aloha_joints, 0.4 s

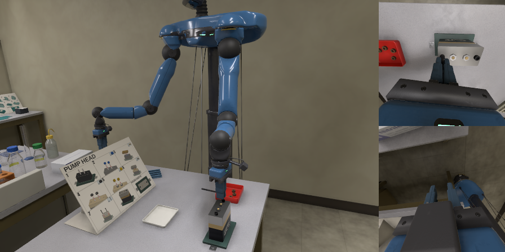R joints 35 20 76 1 -95 33, 471 -488 132, 1 1 -100, -93 -37 -1, 29. L joints 31 16 82 0 -99 -110, 470 448 141, -1 0 -100, 98 18 -1, 7. Torso joints 790. Base. Camera 1167 973 659, -69 -67 -26, -69 72 -4
[0.535, 0.280, 1.438, -0.004, -1.724, -1.927, 0.07, 0.613, 0.341, 1.320, 0.009, -1.659, 0.584, 0.30, 0.790, 0.000, 0.000, 0.000]

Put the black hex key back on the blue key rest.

[0.534, 0.280, 1.500, -0.001, -1.783, -1.762, 0.00, 0.627, 0.253, 1.430, 0.245, -1.748, 0.461, 0.27, 0.790, 0.000, 0.000, 0.000]
